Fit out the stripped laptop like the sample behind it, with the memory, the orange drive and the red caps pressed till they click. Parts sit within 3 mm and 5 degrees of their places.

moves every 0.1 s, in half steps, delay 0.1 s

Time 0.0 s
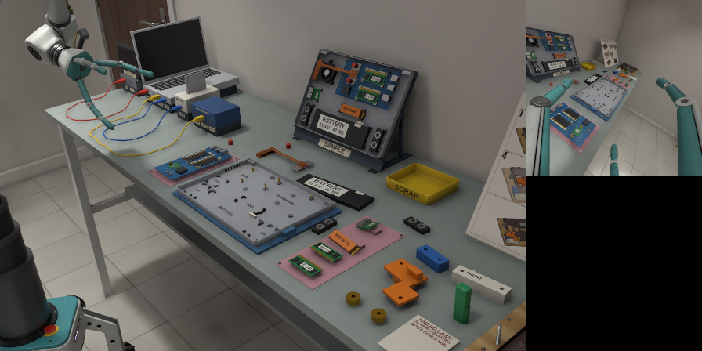C528 R403613587578532446439515422175t500404700i583548700m417548700e373524573

R499498501
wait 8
R497496500
R497488500t500506500i495497500m505497500e491490497
R496480502t500512500i490494500m510494500e482480496
R496480502t500512500i490494500m510494500e482480496
Rt500511500i491495500m509495500
Rt500511500i490495500m510495500
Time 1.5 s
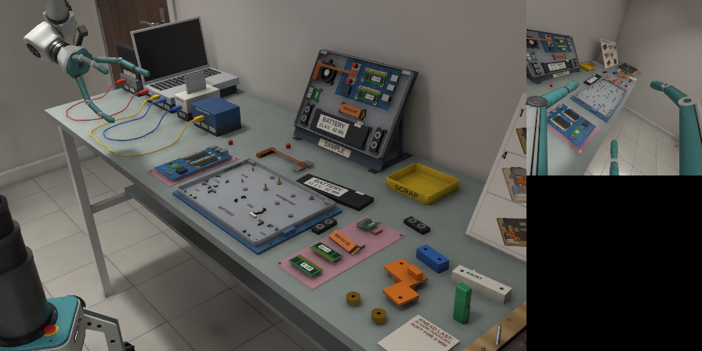C528 R403611587578532446439515422154t500417700i572542700m428542700e371521572

Rt500511500i491495500m509495500
Rt500511500i491495500m509495500
Rt500511500i491494500m509494500
Rt500511500i491494500m509494500
Rt500511500i490494500m510494500
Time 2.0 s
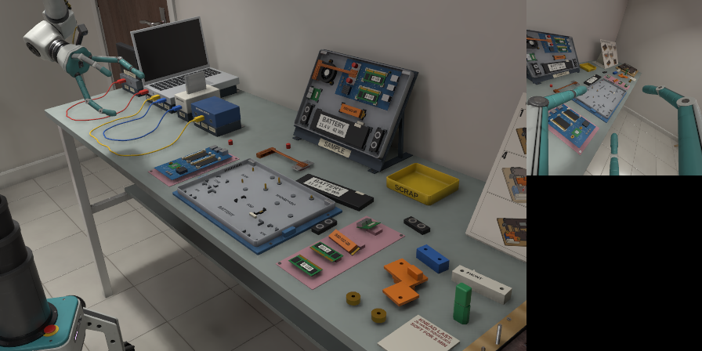C528 R403610587578532446439515422115t500437700i556532700m444532700e370521572

Rt500511500i490495500m510495500
R496498502t500511500i490495500m510495500
Rt500512500i490494500m510494500
Rt500512493i490494498m510494498
Rt500512482i490494488m510494488
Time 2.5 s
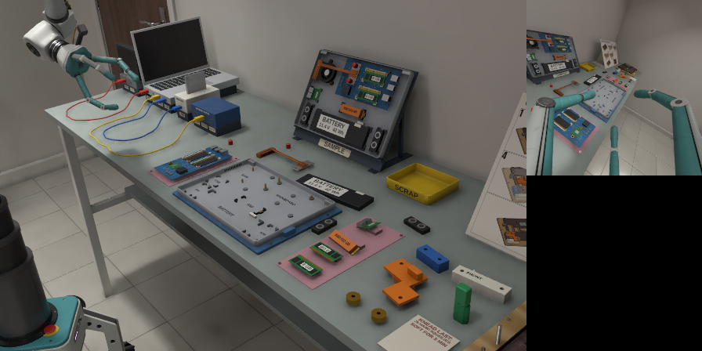C528 R403610587578532446439515422081t500455700i542524700m458524700e370521572

Rt500512471i490494478m510494478
Rt500511477i490494472m510494472
Rt500511487i491495480m509495480
R497496503t500510497i491495491m509495491
R497486503t500506499i492496498m508496498e503494497
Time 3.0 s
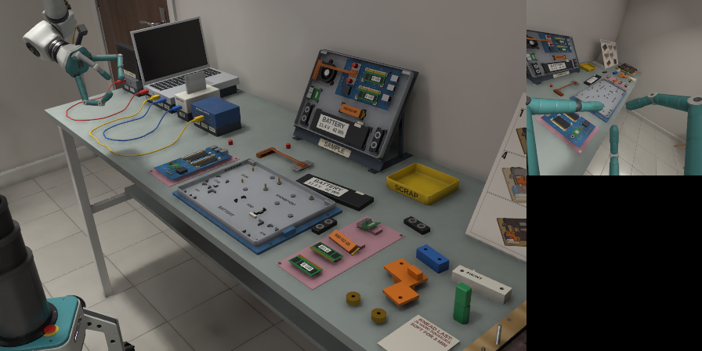C528 R403610587578532446439515422040t500475668i523514668m477514668e370521572

R496472502t500505500i495497500m505497500e506484494
R497454500t500501499i499500499m501500499e507468490
R497438500t500507497i494496497m506496497e507456487
R497426500t500501500i498499500m502499500e504444484
R497426500t500504498i494496498m506496498e503442486
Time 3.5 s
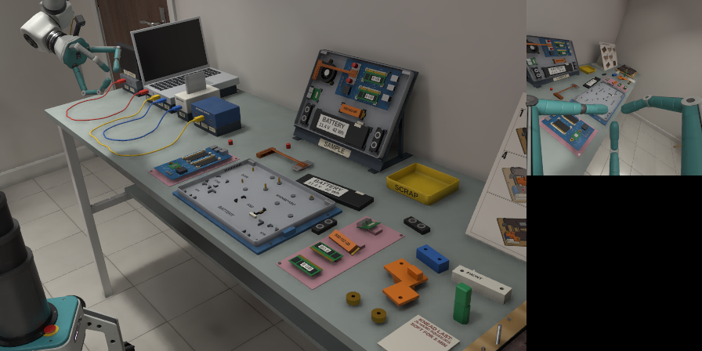C528 R403603587578531446439515422021t500484666i515509666m485509666e370516571

R499428501t500498502i501501502m499501502e503444489
R499436501e504448493
R497440503e504450496
R499440501e504450496
R499440501i501500500m499500500e507450496
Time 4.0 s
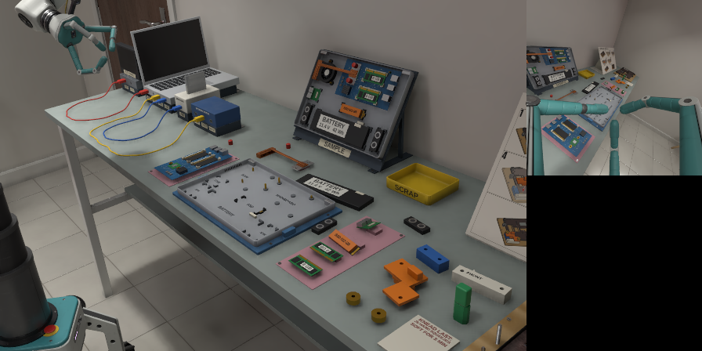C528 R403590587578532446439515422022t500482668i515509668m485509668e371505568

R499444501e510452496
R499454501e513460501
R499470501e516476501
Re513492501
hold
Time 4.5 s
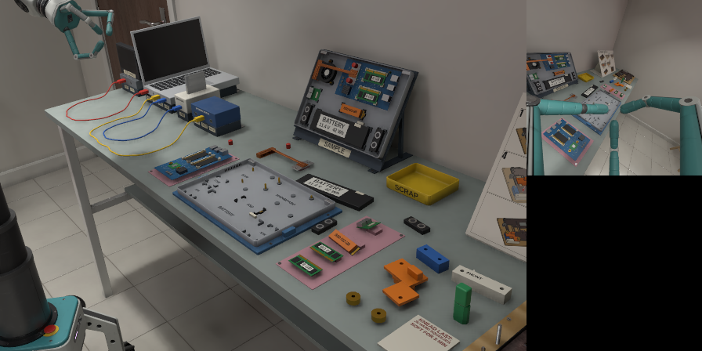C528 R403581587578532446439515422023t500482668i516509668m484509668e372496568

hold
hold
B500499500
B502495503
B506488507
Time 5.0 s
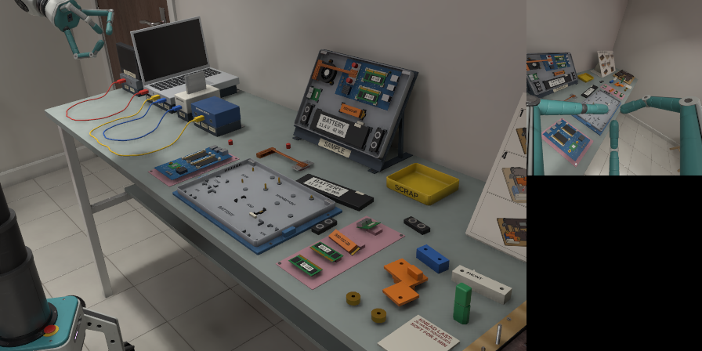C528 R403581587578531446440515422023t500482668i516509668m484509668e374496568

B510480511
B513472514
B516464518
B520458522
B523453525
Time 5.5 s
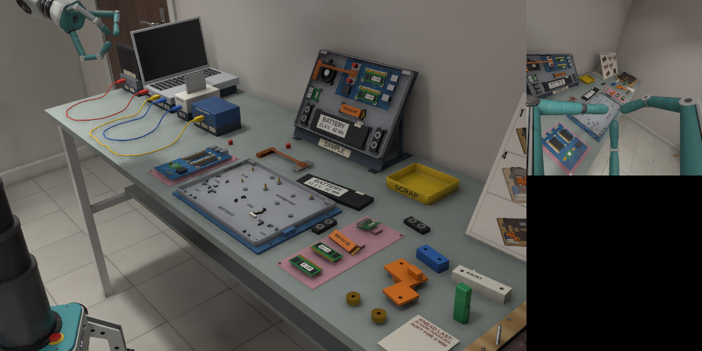C528 R410581580580531450443514419023t500482668i516509668m484509668e381496560

B526449528
B528444531
B530441533
B531438534
B532436534
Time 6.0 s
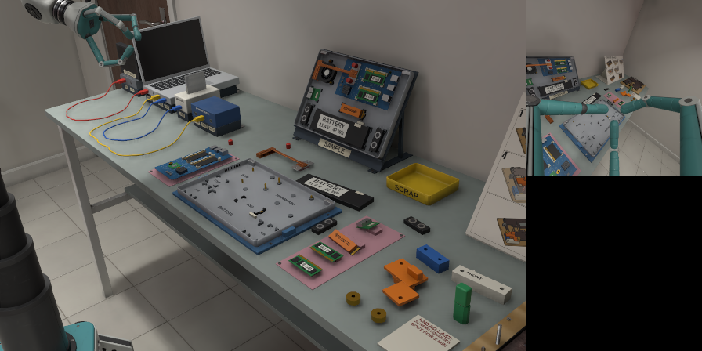C528 R430581564586531460454515413023t500482668i516509668m484509668e404496540

B532434535
B532434535
B532436535
B531438534
B530441532
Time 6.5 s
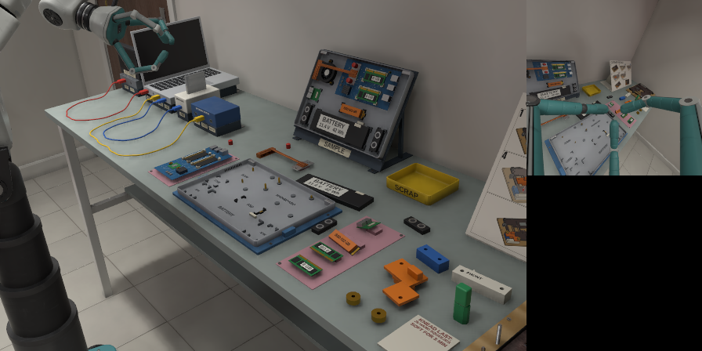C528 R452581549590532471465515407023t500482668i516509668m484509668e430496523

B528444530
B525449527
B522454525
B519460522
B516466518
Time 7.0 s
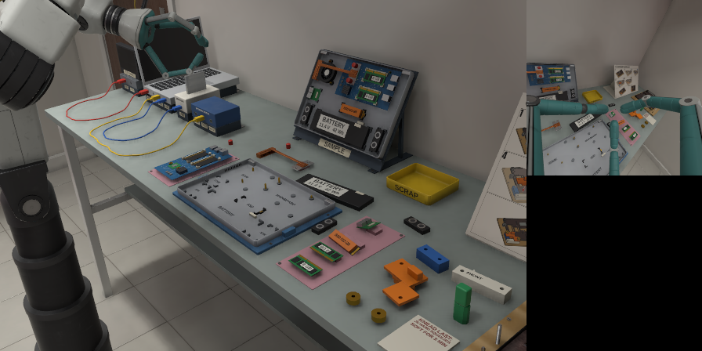C528 R471581540593532480475515404023t500482668i516509668m484509668e450496512

B513473514
B509481510
B505489506
hold
hold
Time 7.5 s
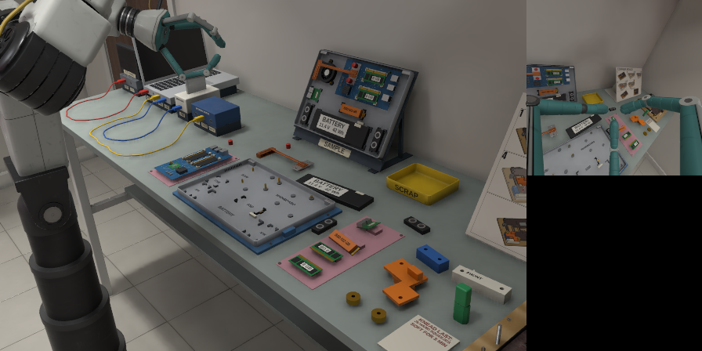C528 R477581538593532483478515404023t500482668i516509668m484509668e457497509

hold
hold
hold
hold
hold
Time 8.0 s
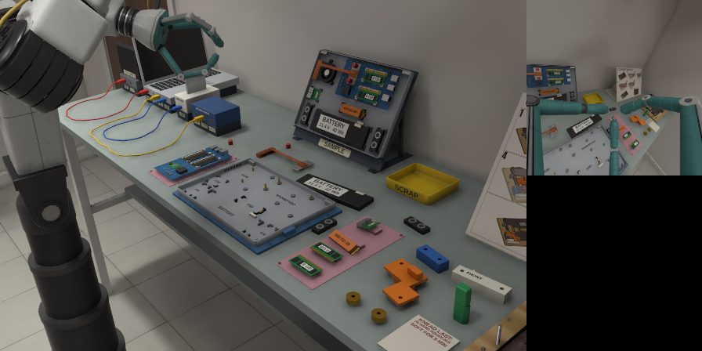C528 R477581539593531483478515404023t500482668i516509668m484509668e458496509

hold
hold
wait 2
R497502503499498501500
R496512507497494506500
R495526514496488513500e528520497
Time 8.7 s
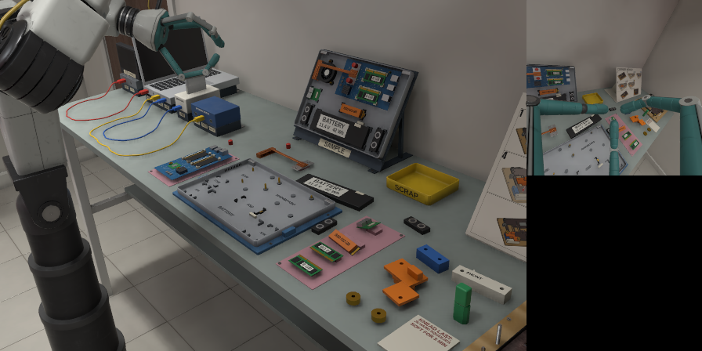C528 R477581538593532483478515404023t500482668i516509668m484509668e458496508

R491542524495482520500e545532496
R487558531493476527500e561546494
R481572540492470534500e572558491
R474584547492462540500e582570487
R466590553492456543500e593586481
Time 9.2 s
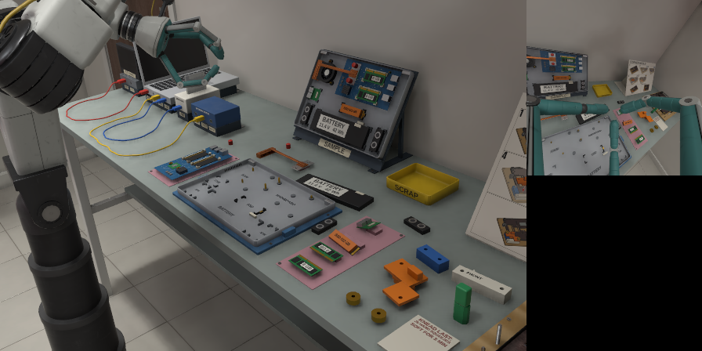C528 R475592545589546495490508401023t500482668i516509668m484509668e469505507

R457594559495452545500e597600477
R448596563500448547500e601616470
R442592566504446545500e598626464
R438584568508444544500e597640454
R438574568512444542500e588648446
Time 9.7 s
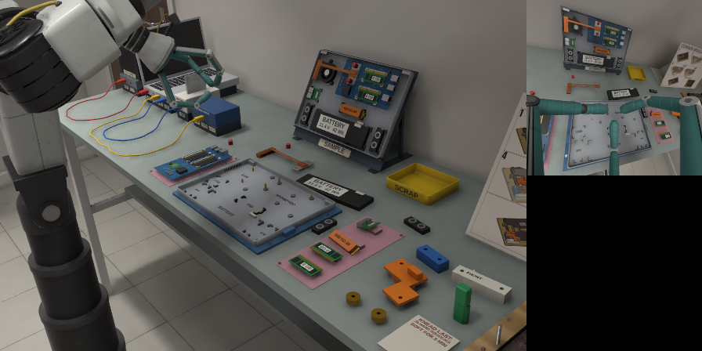C528 R465612558568570520521508402023t500482668i516509668m484509668e487527502

R439564566516446538500e581652436
R446552562522450532500e571656429
R453540558525454526500e559662424
R463528550527458521500e545658418
R473522543530462515500e534650413
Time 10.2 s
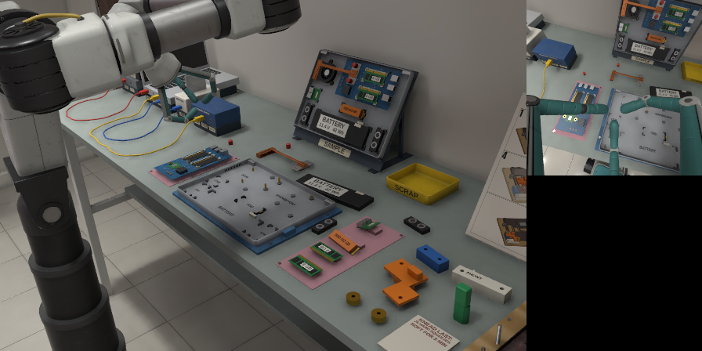C528 R454624571541579545547524415023t500482668i516509668m484509668e499551493

R485516536530468509500e524638412
R495510528528474505500e514624413
R502506521525480499500e507614418
R507504515523484497500e501596424
R510504510520488497500e497580431
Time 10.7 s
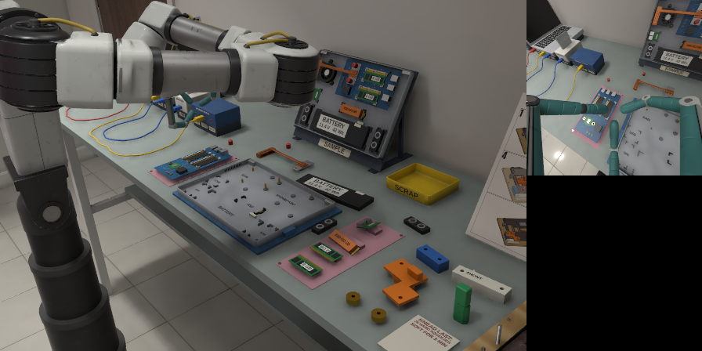C528 R450627580524571566561542433023t500482668i516509668m484509668e503577477

R511504505515490495500e496564441
R509502503513494495500e495548453
R504502501e497532469
R501500501e498518479
hold
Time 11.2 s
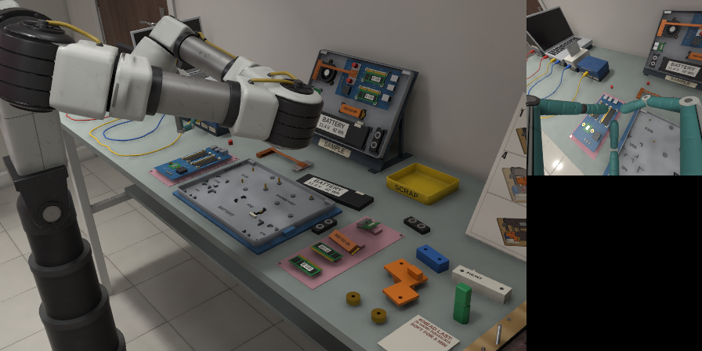C528 R452627582521563574566547441023t500482668i516509668m484509668e502590467

hold
hold
hold
R492518509500498500500
R486542517
R479572530494498503500
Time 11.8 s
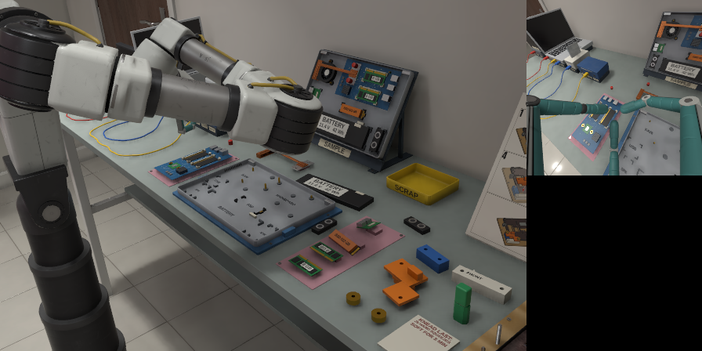C528 R452628582521563575566547442023t500482668i516509668m484509668e501592467

R474594542485498507500
R473602551463498512500
R471602556441498515500
R474588556423500520500
R476574554411500520500
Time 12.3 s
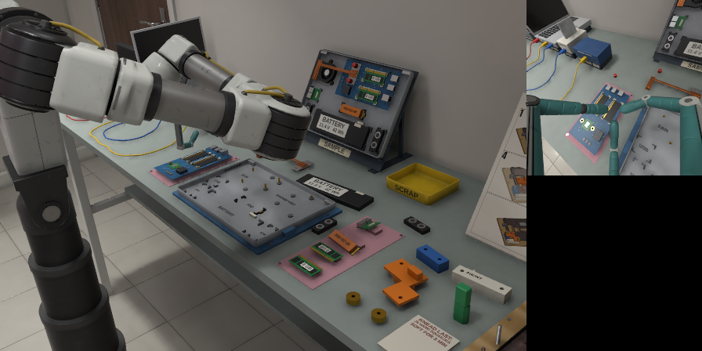C528 R448645589516574565565542436023t500482668i516509668m484509668e496596476

R477562550409500523500
R477556547413498522500
R482554536428500517500
R485552524449500512500
R492540511470500508500
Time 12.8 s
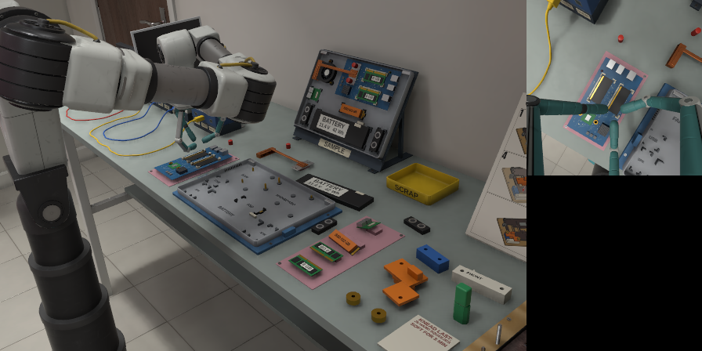C528 R444661596504599513561508421023t500482668i516509668m484509668e481591506

hold
hold
hold
hold
hold
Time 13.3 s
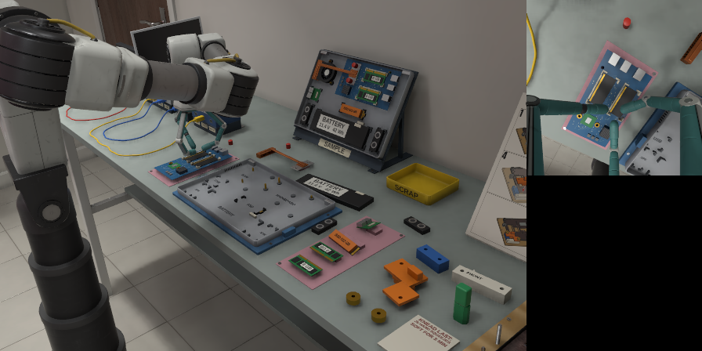C528 R443666596500600500561500421023t500482668i516509668m484509668e475591513

hold
hold
R500500500
hold
hold
R500498500
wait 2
R499518499
R499536499499502499500
R499550499
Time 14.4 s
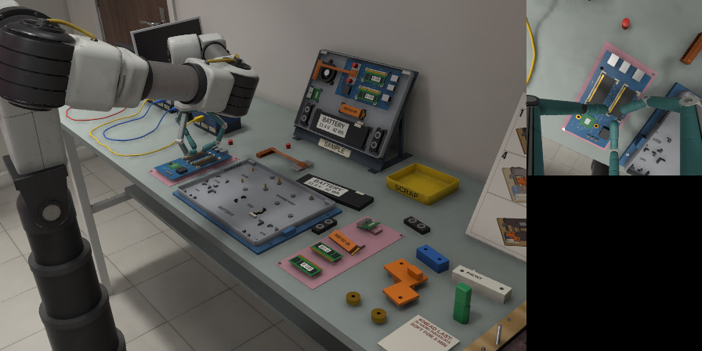C528 R443666596500600500561500421023t500482668i516509668m484509668e475591513

R497546500
R497532500
R497518500
R497506500
hold
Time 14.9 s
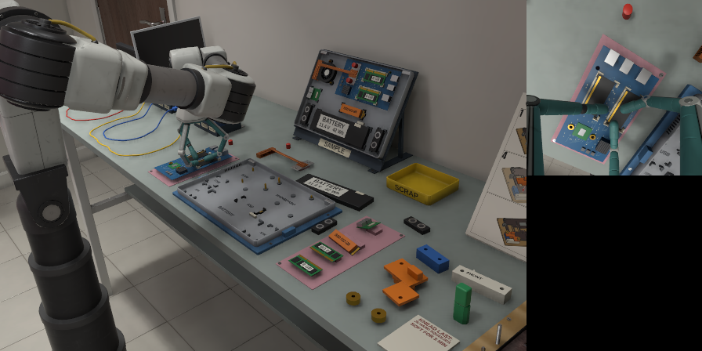C528 R443674596500600500560500420023t500482668i516509668m484509668e473594513

Rt500503500i498499500m502499500
Rt500505500i496498500m504498500
Rt500505499
Rt500505500i496498501m504498501
Rt500505500i496498501m504498501
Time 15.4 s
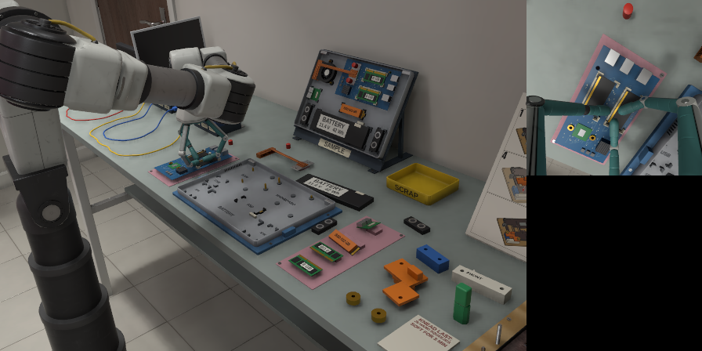C528 R443674596501600500560500420014t500488667i512507667m488507667e473594513

Rt500505501i496498501m504498501
Rt500499500i496498500m504497500
Ri496497500m504497500
Ri496497500m504497500
Ri496498501m504498501
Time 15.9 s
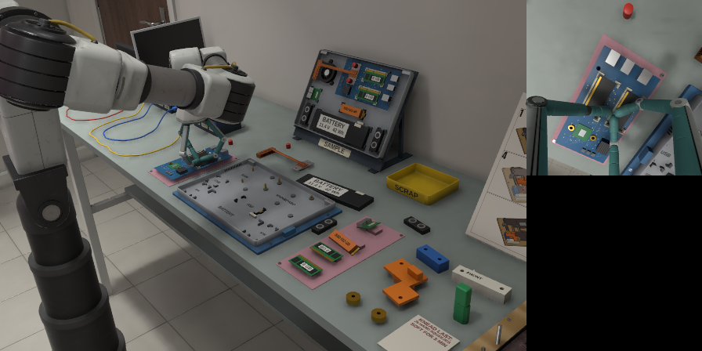C528 R443674596501600500560500420003t500489668i506503667m495502667e473594513

Rt500503499i498499499m502500499
Rt500507496i494497496m506498496
Rt500509495i491496494m509496494
Rt500505497i493497496m507497496
hold
Rt500505498i492496496m508496496
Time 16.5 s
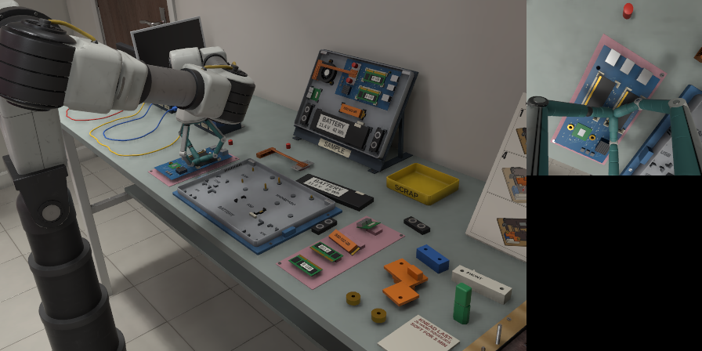C528 R443674596500600500560500420000t500492666i505502667m495502667e473594513

Rt500506497i491496495m509496495
Ri491495494m510496494
Rt500507496i490495494m511495494
Rt500508496i489494493m511495493
hold
R499496499
R500478497
R505456491500506500500m512494493
R529444467500528500500
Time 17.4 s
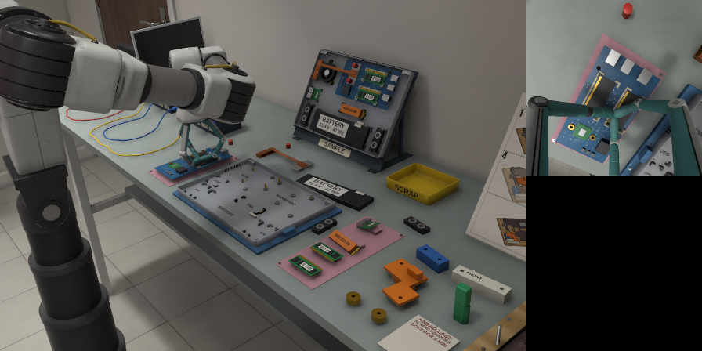C528 R443673596500600500560499420000t500493666i504503666m496503667e473594512

R559448435501552499500
R586460405501574499500e583510402
R601470389503584500500
R606480380503590500500
R608486379501592499500
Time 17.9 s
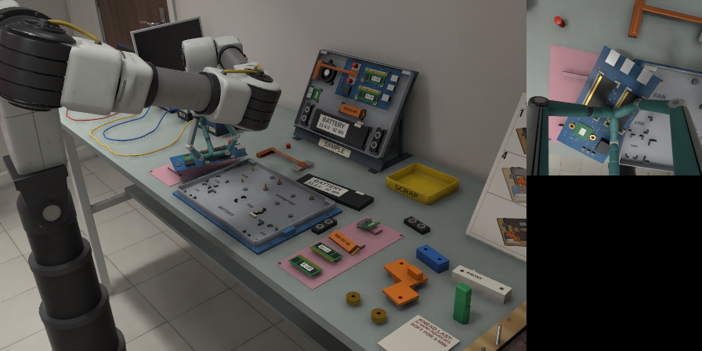C528 R456665582501600501526501403000t500493666i504502666m496502667e485594500

R606492380501592499500
R604496383501592499500
R601502386501590499500
R599510388501588499500
R597516390501586499500
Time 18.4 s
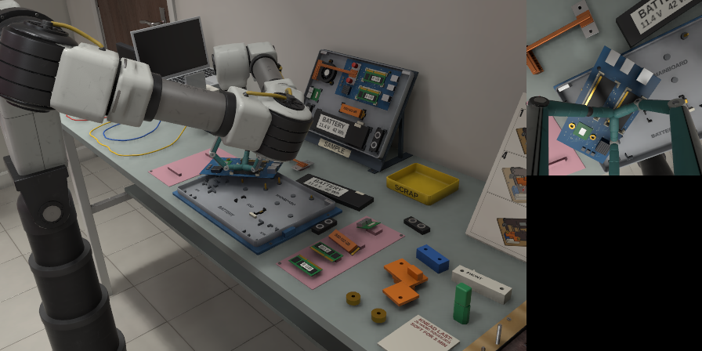C528 R479665556502600502459503409000t500493666i504502666m496502667e499597468

R593520395503582500500
R579520409503570500500
R564516428501556499500
R540510455500536500500
R519504477
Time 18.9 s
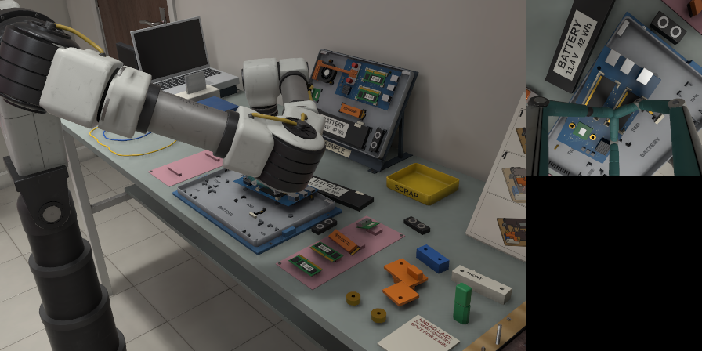C528 R494669540503600503425504434000t500493666i504502666m496502667e500599451

hold
R499498499499502499500
hold
R497496500
R499498501
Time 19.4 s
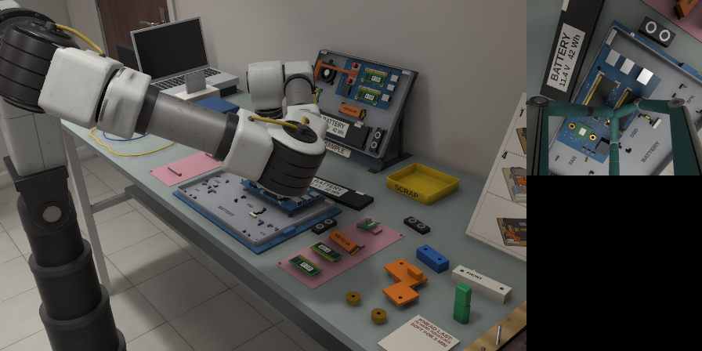C528 R495669538503600502421504438000t500493666i504502666m496502667e500599448

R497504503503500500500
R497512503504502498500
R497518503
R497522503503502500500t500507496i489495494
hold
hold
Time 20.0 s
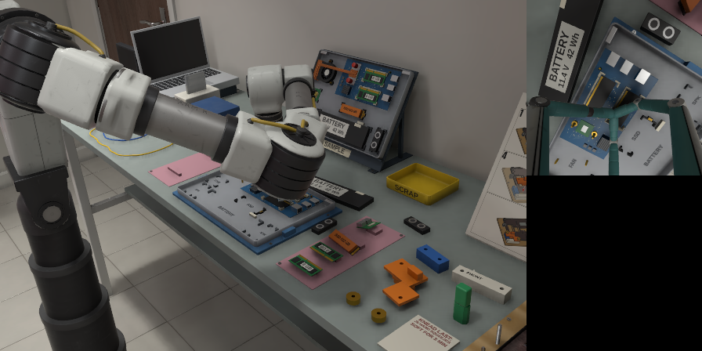C528 R496672539503600504421505439000t500494665i504502666m496501667e500600447

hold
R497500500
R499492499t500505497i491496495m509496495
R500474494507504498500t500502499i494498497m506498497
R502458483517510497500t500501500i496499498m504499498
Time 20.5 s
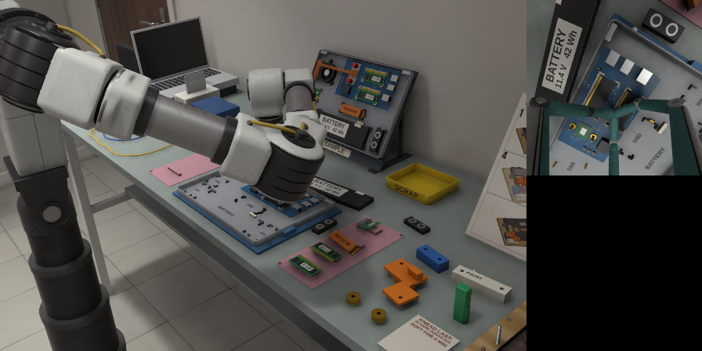C528 R495673539503600504421505439000t500494665i504502666m496502667e499601447

R509456462539524494500t500499500i499500499m501500499
R516462437559538493500t500497501i504502500m496502500
R521468420575546494500t500495502i507504501m494504501
R525470410581552497500t500496501i505503501
R526470403581556497500t500494501i506504501m494504501
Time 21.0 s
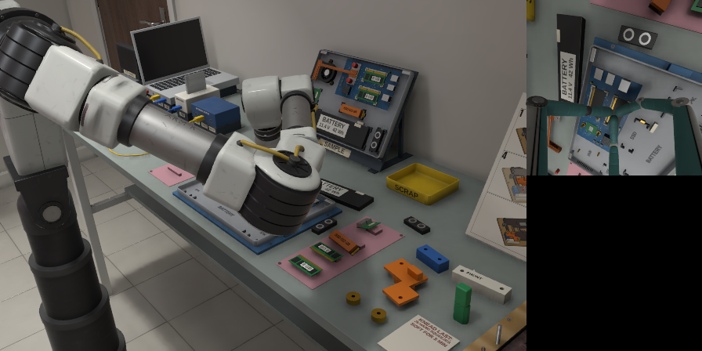C528 R499666531511593534411524462008t500489667i509505667m491505667e496600423

R528472399572564494500t500497500i503502500m497502500
R526476392554572490500t500494500i505503500m495503500
R527482393532582487500t500497500i502502500m498502500
R530488396511588491500t500494500i505503500m494503500
R538494400493592502500t500497500i503502500m497502500
